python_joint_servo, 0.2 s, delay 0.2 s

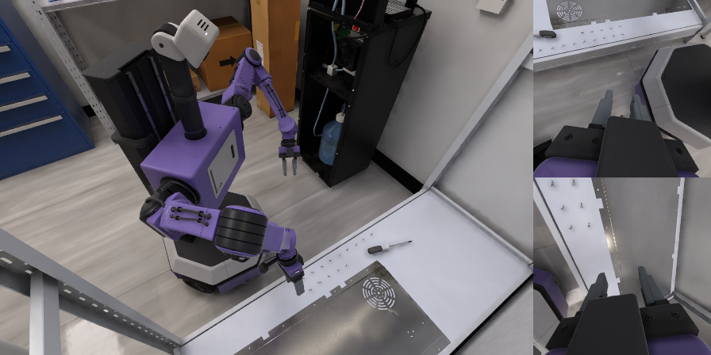R joints 122 12 24 121 -95 -53 72, 438 -201 379, 31 -27 -91, 68 -60 41, 56. L joints 43 111 95 139 -54 -30 -66, 293 268 422, 23 -60 -76, -93 -36 0, 33. Torso joints 320. Base. Camera 461 -510 1312, -22 61 -76, 95 31 -3
right.servo_j([2.134, 0.210, 0.420, 2.110, -1.663, -0.916, 1.257])
right.gripper.move(0.056)
left.servo_j([0.745, 1.934, 1.658, 2.431, -0.935, -0.525, -1.147])
left.gripper.move(0.033)
torso.move(0.320)
base.move(0.000, 0.000, 0.000)

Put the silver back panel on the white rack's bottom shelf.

finish()
